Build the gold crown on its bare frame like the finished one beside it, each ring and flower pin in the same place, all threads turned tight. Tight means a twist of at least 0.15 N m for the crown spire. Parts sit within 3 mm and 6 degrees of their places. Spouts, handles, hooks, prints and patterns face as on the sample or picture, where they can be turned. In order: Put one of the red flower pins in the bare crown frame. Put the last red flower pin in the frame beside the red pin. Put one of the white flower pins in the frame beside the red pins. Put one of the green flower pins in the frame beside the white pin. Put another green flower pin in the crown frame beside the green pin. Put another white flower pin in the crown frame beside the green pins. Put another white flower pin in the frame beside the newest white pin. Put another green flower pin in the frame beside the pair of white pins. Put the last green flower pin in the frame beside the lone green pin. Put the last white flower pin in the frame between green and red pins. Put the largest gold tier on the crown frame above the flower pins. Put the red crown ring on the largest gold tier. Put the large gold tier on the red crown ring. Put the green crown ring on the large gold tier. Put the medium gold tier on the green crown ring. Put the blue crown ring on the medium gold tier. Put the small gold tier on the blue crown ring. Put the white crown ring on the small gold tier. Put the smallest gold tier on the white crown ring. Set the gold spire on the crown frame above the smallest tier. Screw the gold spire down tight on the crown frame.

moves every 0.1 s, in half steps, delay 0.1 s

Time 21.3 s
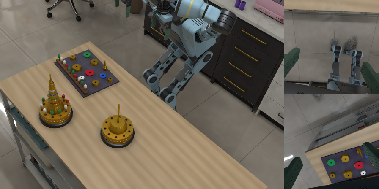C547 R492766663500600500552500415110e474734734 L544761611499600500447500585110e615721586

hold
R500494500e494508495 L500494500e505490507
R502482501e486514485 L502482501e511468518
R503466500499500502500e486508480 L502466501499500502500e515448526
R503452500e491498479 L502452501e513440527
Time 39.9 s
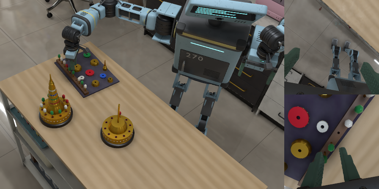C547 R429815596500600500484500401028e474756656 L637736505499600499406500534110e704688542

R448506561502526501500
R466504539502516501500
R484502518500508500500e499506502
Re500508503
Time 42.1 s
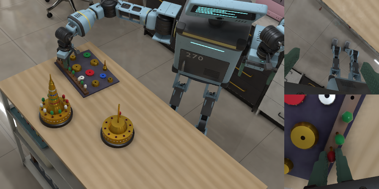C547 R419828607500600500467500406014e475756657 L637736505499600499406500534110e704687542

R500460500
R503430497
R508408491500498500500
R520404477500494500500e499502502
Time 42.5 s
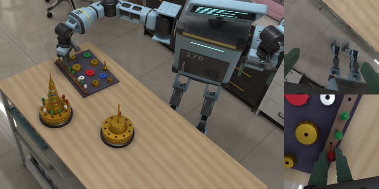C547 R419819607500600500467500405014e475756658 L637736505499600499406500534110e704687542

R534410463500492500500
R548430447501488498500
R560450433501484498500
R567466425500482500500
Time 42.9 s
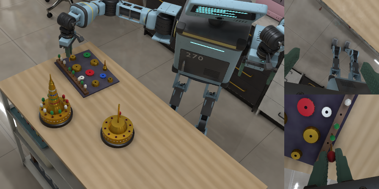C547 R426800599499600500473500404014e475755658 L637736505499600499406500534110e704687542

R569476422498482499500
R571482421500484497500
R572482422501484498500
R572482422500482500500
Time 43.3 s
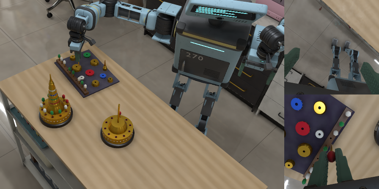C547 R441794583500600500486500401014e472754651 L637736505499600499406500534110e704687542

R571484421498482499500
R571488421498482499500
R572490419500482500500
R572496419500482500500e485482432
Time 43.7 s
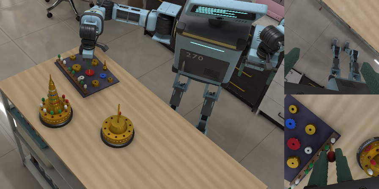C547 R457790565500600500500500400014e469752639 L637736505499600499406500534110e704687542

R573500421500482500500
R569502422498482499500
R572510422498482499500
R571512421500482500500
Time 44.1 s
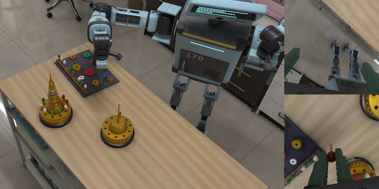C547 R473790548500600500514500401014e467748623 L637736505499600499406500534110e704687542

R571512421500482500500
R571512421498482499500
R569514422500482500500e519490413
R571520424500482500500
